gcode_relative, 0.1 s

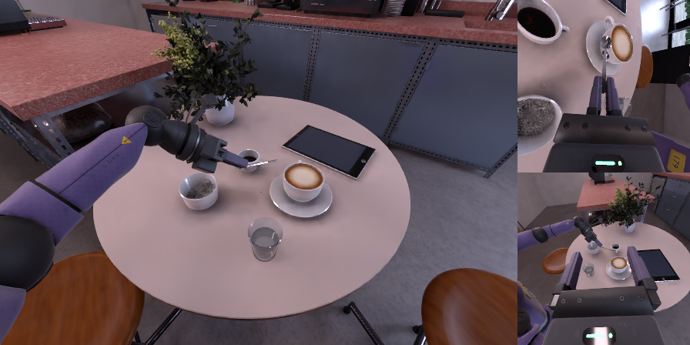R 263 -277 357, 77 63 -7, 63 -77 5, 68. L 489 -46 122, 4 -80 -60, -68 -46 57, 6. Camera 153 -18 406, 72 -14 -68, -20 -98 0

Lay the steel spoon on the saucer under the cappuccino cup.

T2 G91 G1 X-5.0 Y-4.5 Z0.1 A0.6 B-2.8 C-3.5 S0.0
